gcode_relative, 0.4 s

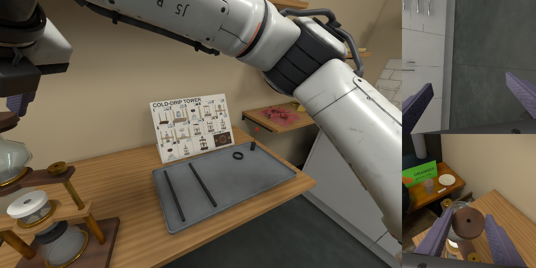R 473 164 1293, 54 56 -62, 72 -70 0, 55. L -319 -28 602, -19 -84 -50, -20 54 -82, 128. Base. Head -24 30. Camera 153 -37 1381, 79 -36 -50, -41 -91 0

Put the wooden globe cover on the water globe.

T1 G91 G1 X-3.2 Y17.9 Z-1.5 A0.1 B0.0 C0.8 S45.1
